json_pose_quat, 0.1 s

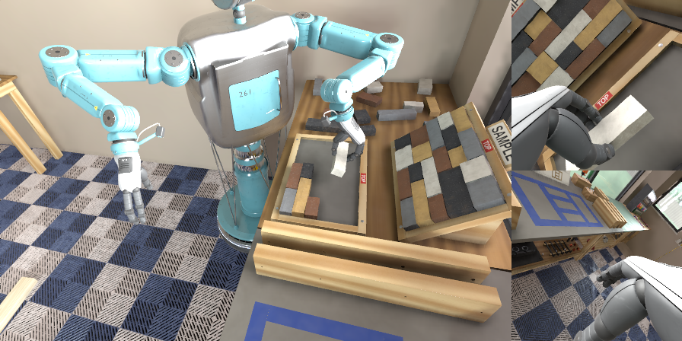R 380 -475 164, 0 -1 -100, 91 -42 0, 96, tips 15 -12 123, 21 106 124, 4 106 125. L 459 134 83, -23 -22 -95, -68 -66 32, 31, tips 15 -24 124, 21 -69 125, 4 -70 125. Base. Camera 1003 -420 715, -68 30 -67, 48 87 -10
{"right": {"position": [0.380, -0.475, 0.164], "rotation": [0.003, 0.843, 0.537, -0.002], "gripper": 0.096, "thumb": [0.015, -0.012, 0.123], "index": [0.021, 0.106, 0.124], "middle": [0.004, 0.106, 0.125]}, "left": {"position": [0.459, 0.134, 0.083], "rotation": [0.148, 0.908, -0.386, -0.065], "gripper": 0.031, "thumb": [0.015, -0.024, 0.124], "index": [0.021, -0.069, 0.125], "middle": [0.004, -0.070, 0.125]}, "base": [0.000, 0.000, 0.000]}

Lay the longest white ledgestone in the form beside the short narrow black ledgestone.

{"right": {"rotation": [0.002, 0.843, 0.537, -0.001]}, "left": {"position": [0.468, 0.080, 0.085], "rotation": [0.171, 0.906, -0.381, -0.069], "gripper": 0.016, "thumb": [0.017, -0.051, 0.116], "index": [0.020, -0.052, 0.120], "middle": [0.004, -0.060, 0.122]}}
